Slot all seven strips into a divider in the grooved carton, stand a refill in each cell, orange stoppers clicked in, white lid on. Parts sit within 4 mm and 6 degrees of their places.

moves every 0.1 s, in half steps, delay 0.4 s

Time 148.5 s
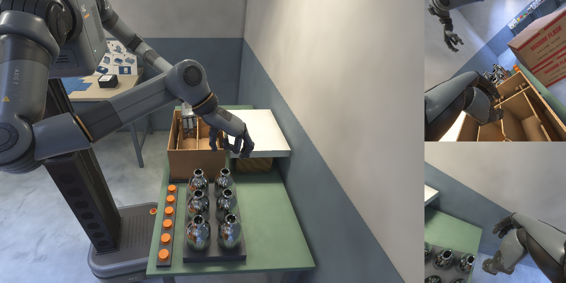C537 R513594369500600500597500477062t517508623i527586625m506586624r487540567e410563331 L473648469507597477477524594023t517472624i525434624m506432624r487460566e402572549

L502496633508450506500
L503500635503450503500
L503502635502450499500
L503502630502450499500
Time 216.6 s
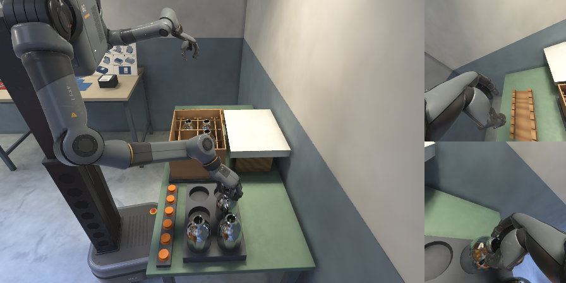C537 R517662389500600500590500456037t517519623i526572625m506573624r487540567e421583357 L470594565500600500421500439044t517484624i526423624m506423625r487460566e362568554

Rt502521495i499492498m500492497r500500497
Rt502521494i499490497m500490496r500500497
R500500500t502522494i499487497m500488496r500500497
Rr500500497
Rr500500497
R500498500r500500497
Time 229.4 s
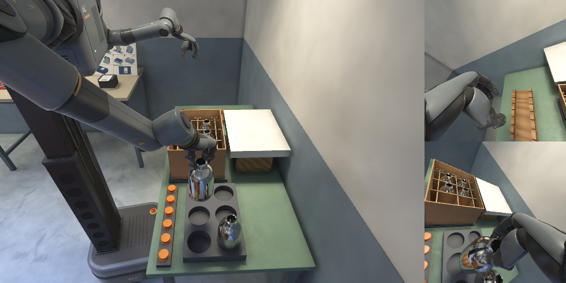C537 R493618387501600500568500574031t516521623i525568625m506569625r487542557e428511324 L470594565500600500421500439044t517484624i526423624m506423625r487460566e362569554

R508492631501538497500
R508498631499538498500
R505500630499538498500
R505498623499534498500e573596616
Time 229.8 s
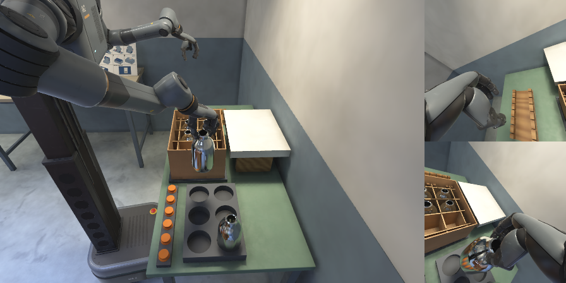C537 R494609413500600500585500553031t516521623i525568625m506569625r487542557e435520326 L470594565500600500421500439044t517484624i526423624m506423625r487460566e362569554

R504498613500530500500e561570620
R503500594498526501500
R502500573500522500500
R501498552499516498500
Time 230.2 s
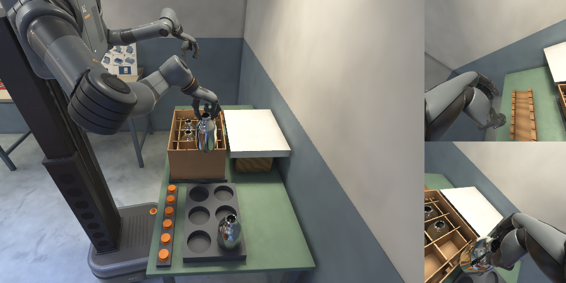C537 R495609441500600500596500527031t516521623i525568625m506569625r487542557e452546342 L470594565500600500421500439044t517484624i526423624m506423625r487460566e362569554

R501498534499510498500
R499498515
Rt503523494m500487495r500501500
R500498500
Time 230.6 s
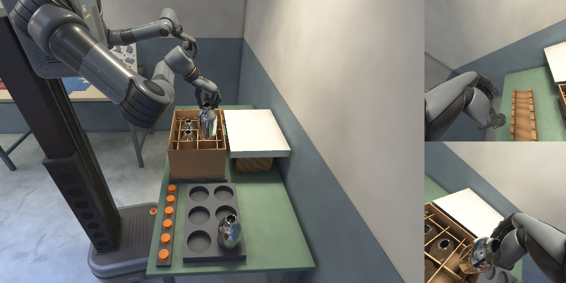C537 R496609460499600500600501509031t516521623i525568625m506569625r487542557e462558364 L470594565500600500421500439044t517484624i526423624m506423625r487460566e362569554

hold
R500502500
R500516500
R501536502
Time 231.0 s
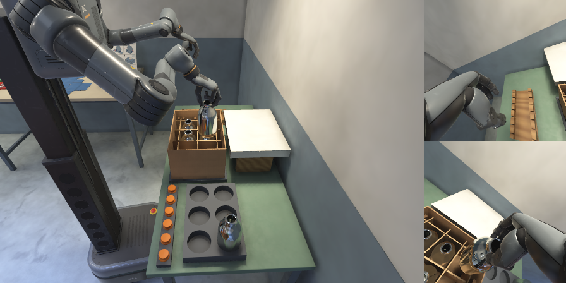C537 R496609463500600499600500506031t517521623i525568625m506569625r486543557e463560370 L470594565500600500421500439044t517484624i526423624m506423625r487460566e362569554

R501554502498500501500e494512508
R501568502e494514513
R501570502
R500566500500500500500
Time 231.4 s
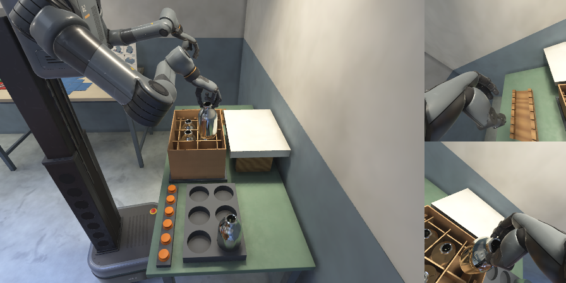C537 R497611463500600500600500506031t517521623i525568625m506569625r486543557e463561370 L470594565500600500421500439044t517484624i526423624m506423625r487460566e362569554

R497570499
R497576499
R497588499e485522518
R500594500e485522524
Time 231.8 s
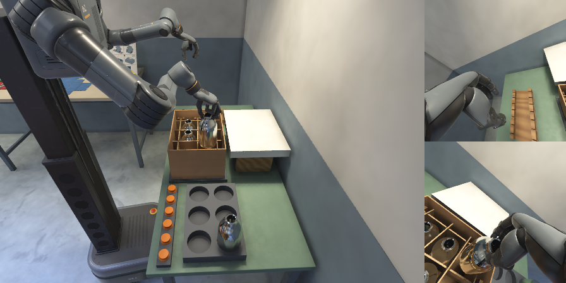C537 R497626463500600498600500506031t517521623i525568625m506569625r486543557e461564373 L470594565500600500421500439044t517484624i526423624m506423625r487460566e362569554

R500588500e483524523
R497574499e482522521
R497552499e487516517
R497538499
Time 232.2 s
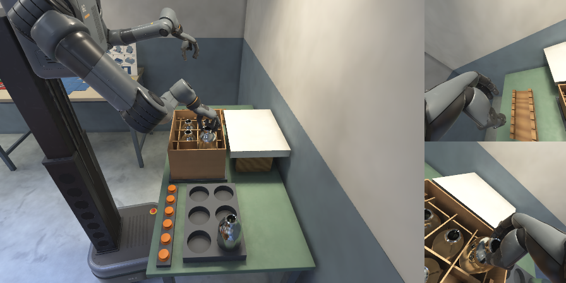C537 R497644463500600498600500506031t517521623i525568625m506569625r486543557e458570376 L470594565500600500421500439044t517484624i526423624m506423625r487460566e362568554

R497528499
R499522498
R500512500
hold
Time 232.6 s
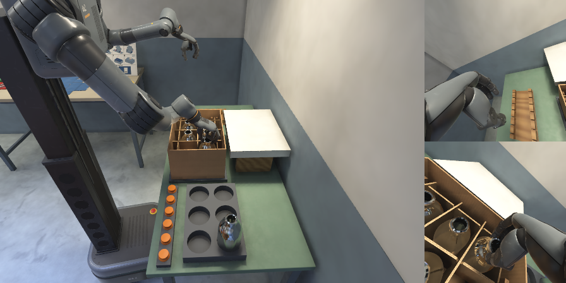C537 R497659463500600498600500506031t517521623i525568625m506569625r486543557e454574381 L470594565500600500421500439044t517484624i526423624m506423625r487460566e362568554

R499504498
hold
Rt502518496i499492498m500491497
Rt501506499i500497499m500497499
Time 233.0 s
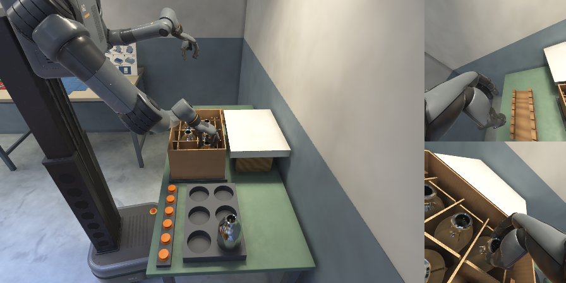C537 R497663463500600499600500506031t517521623i525568625m506569625r486543557e453576383 L470594565500600500421500439044t517484624i526423624m506423625r487460566e362568554

Rt500499500i500501500m500501500
Rt500499500i500501500m500501500
R499504498t500499500i500502500m500502500
Rt500498500i500503500m500502500
Rt500495500i501507500m500507500r500499501
Rm500508500r500499505
Rt500499500m500507500r500497507
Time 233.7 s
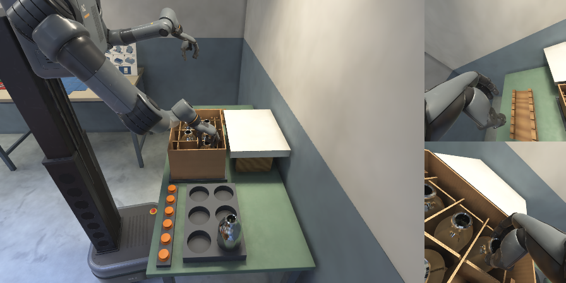C537 R497663463500600499600500506035t517519624i526569625m506571625r486543557e453576383 L470594565500600500421500439044t517484624i526423624m506423625r487460566e362568554

Rm500504500r500498507
Rm500499500r500499505
Rt500501500
hold
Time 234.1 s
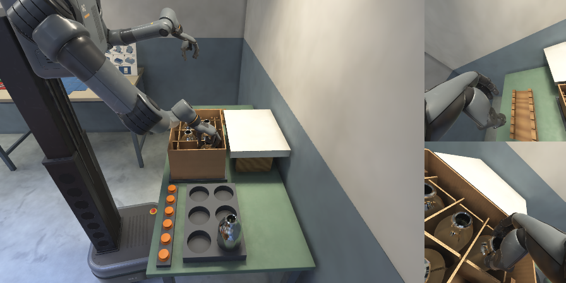C537 R497663463500600498600500506046t517515624i526576625m506577624r487542560e453576383 L470594565500600500421500439044t517484624i526423624m506423625r487460566e362568554

Rr500500501
hold
hold
R501480496t500497500i500503500m500503500
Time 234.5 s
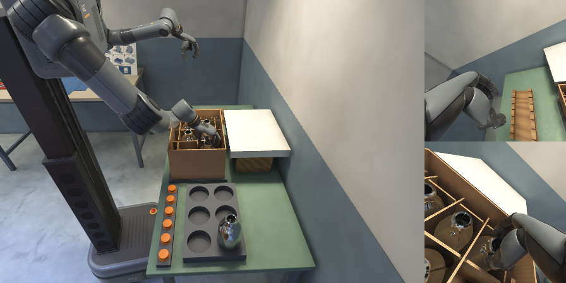C537 R497663463500600498600500506045t517516624i526577625m506578624r487540566e453576383 L470594565500600500421500439044t517484624i526423624m506423625r487460566e362568554

R502456489t500492500i501509500m500508500
R509438461t500492500m500508500e516470443
R516432431503500501500e515458416
R521438404e505450399
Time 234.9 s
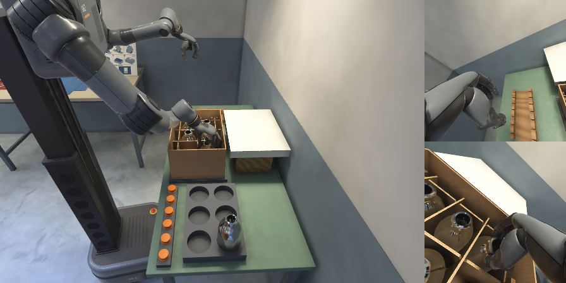C537 R497663463500600498600500506045t517516624i526577625m506578624r487540567e453576383 L470594565500600500421500439044t517484624i526423624m506423625r487460566e362568554

R525452385502500499500e493444394
R528472374e483440398
R526490370e475442409
R527498372e470444420
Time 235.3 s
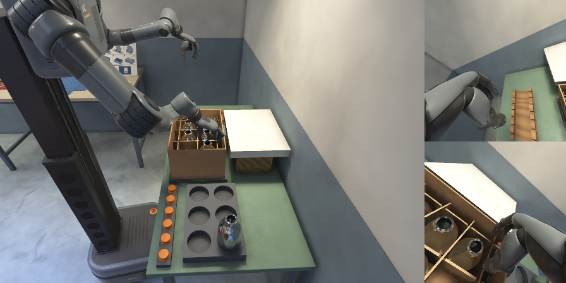C537 R499649453500600500600500506061t517508624i527585625m506586624r487540567e455570371 L470594565500600500421500439044t517484624i526423624m506423625r487460566e362568554

R527500372e469444430
R527502372
R526502370
R526502370
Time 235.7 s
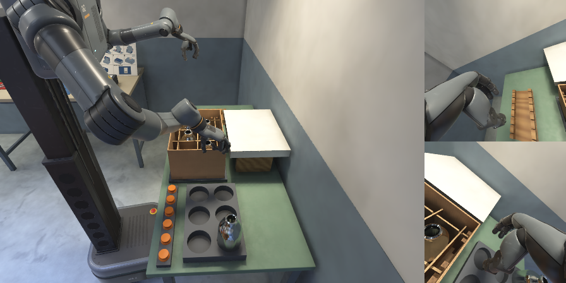C537 R505644425500600500600500506061t517508624i527585625m506586624r487540567e452558349 L470594565500600500421500439044t517484624i526423624m506423625r487460566e362568554

R526500370500498500500e473452465
R528500369e475454471
R528500374e478468478
R525502383
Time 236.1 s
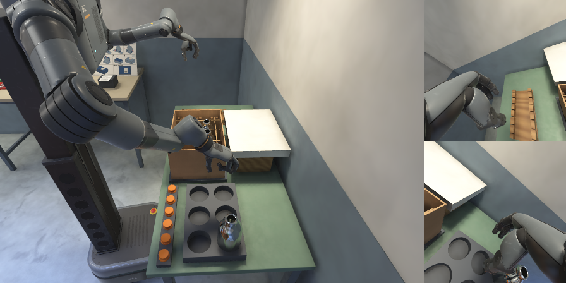C537 R511644398500600500600500506061t517508624i527585625m506586624r487540567e444547336 L470594565500600500421500439044t517484624i526423624m506423625r487460566e362569554

R520504400
R513514434
R505524466
R503518490
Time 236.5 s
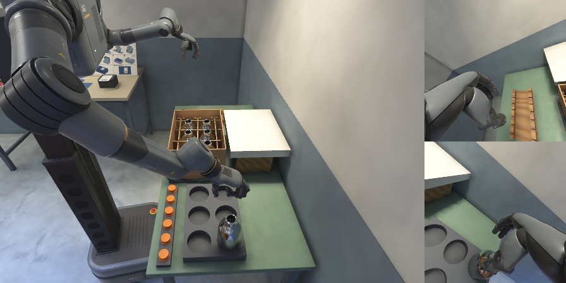C537 R516644370500600501600500507061t517508624i527585625m506586624r487540567e438537329 L470594565500600500421500439044t517484624i526423624m506423625r487460566e362568554

hold
hold
R500500500
R500502500t500504500i500497500m500497500
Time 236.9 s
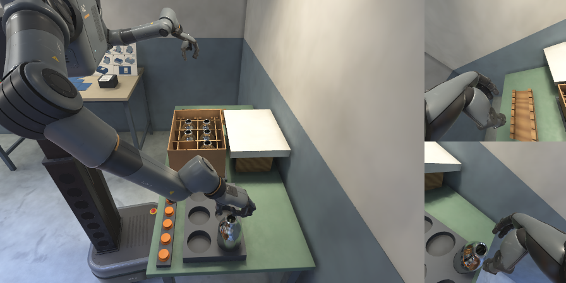C537 R519648357500600501600500507061t517508624i527585625m506586624r487540567e435538328 L470594565500600500421500439044t517484624i526423624m506423625r487460566e362569554

R498516507t500506500i500495500m500495500
R498530513498502501500t500506500m500495500
R499544515t500505500i500495500m500495500
R500552513t500504500i500495500m500495500
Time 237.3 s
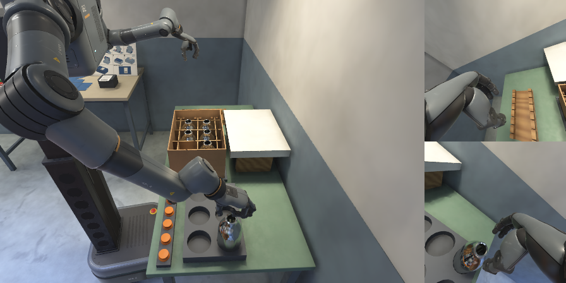C537 R519648357500600501600500506061t517508624i527585625m506586624r487540567e435539328 L470594565500600500421500439044t517484624i526423624m506423625r487460566e362569554

R498548507t500503500i500495500m500495500
R498536501t500503500i500495500m500495500
R499518498500500500500t500504500i500495500m500495500
Rt500504500i500495500m500495500
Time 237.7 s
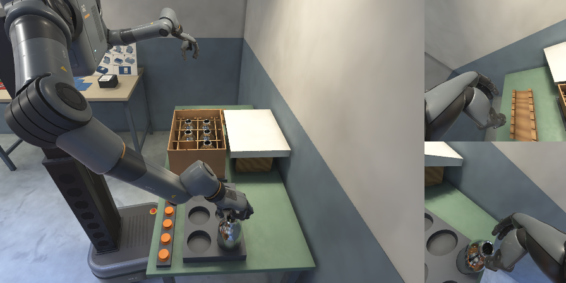C537 R519655360500600500600500506048t517515624i526579625m506579624r487540567e436545330 L470594565500600500421500439044t517484624i526423624m506423625r487460566e362568554

Rt500504500i500495500m500495500
Rt500504500i500495500m500495500
Ri500498500m500499500
Rt501512497i500495498m500496498r500500498
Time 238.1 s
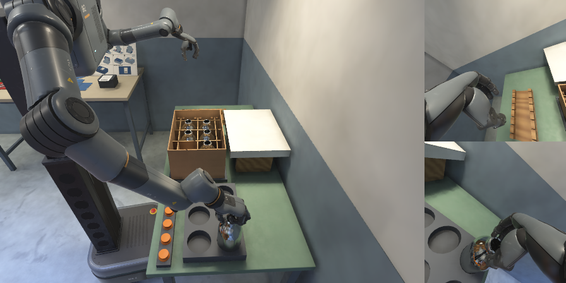C537 R519662360500600500600500506038t517519624i526573625m506573624r487540567e435552333 L470594565500600500421500439044t517484624i526423624m506423625r487460566e362569554

Rt502521495i499492498m500492497r500500497
Rt502522494i499490497m500490496r500500497
Rt502522494i499488497m500489496r500500497
Rr500500497
Rt501515497i499491499m500492498r500500497
Rr500500497
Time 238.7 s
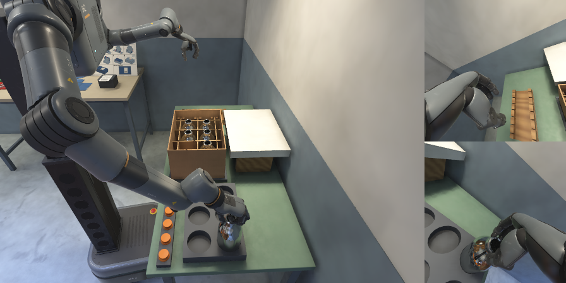C537 R519662360500600500600500506032t517522623i526570624m506570624r487540565e435552333 L470594565500600500421500439044t517484624i526423624m506423625r487460566e362569554

Rr500500497
hold
R498492501i499492498r500501498
R498476501
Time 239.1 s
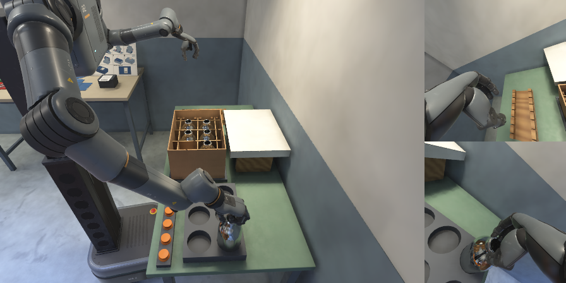C537 R519662360500600500600500506032t517522623i526570625m506570624r487540561e435552333 L470594565500600500421500439044t517484624i526423624m506423625r487460566e362569554

R501452504
R500432506t502517496r500501499e512434479
R490422527t502519496i499491498m500491497e510426480
R478420559t502521495i499489497m500489496r500501499e507432485
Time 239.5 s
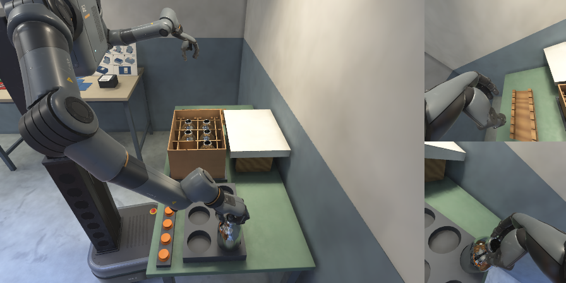C537 R518661360500600500600500506032t517522623i526570625m506570625r487541558e435552333 L470594565500600500421500439044t517484624i526423624m506423625r487460566e362569554

R468420585t502522494e507442491
R462418598r500501500e507454495
R461418601e508464499
R463420600e511472502
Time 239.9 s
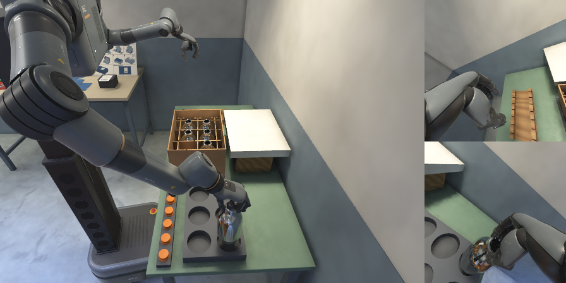C537 R517647364500600500600500506032t516522623i526570625m506570625r487542557e437540329 L470594565500600500421500439044t517484624i526423624m506423625r487460566e362569554

R463418600
R463418600
R462424602
R460436609
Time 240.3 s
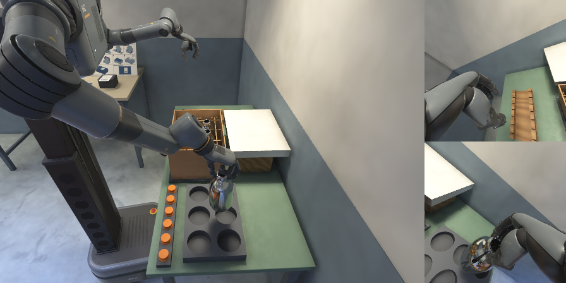C537 R509629385500600500600500505031t516522623i526569625m506570624r486543556e438529327 L470594565500600500421500439044t517484624i526423624m506423625r487460566e362568554

R458454616e552542539
R453476620e563560558
R446490623e561578572
R438496619e556580582
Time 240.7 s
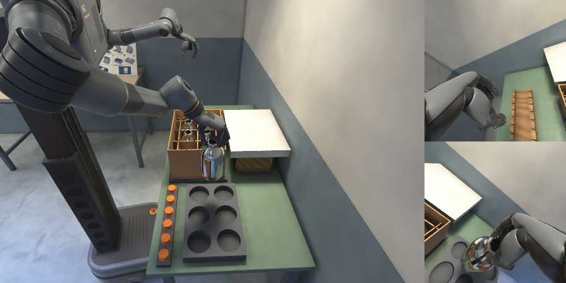C537 R501613407500600500600500506031t516522623i526569625m506570624r486543557e441527329 L470594565500600500421500439044t517484624i526423624m506423625r487460566e362568554

R434498608e548572587
R435498599e538564590
R442498588e529554587
R454498573e519542578
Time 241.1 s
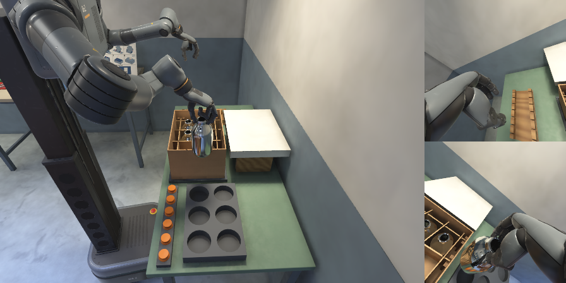C537 R490609433499600500600501506031t516522623i526569625m506570624r486543557e453540340 L470594565500600500421500439044t517484624i526423624m506423625r487460566e362568554

R466498554t504522494e512530559
R477498538e508518542
R486498522
hold
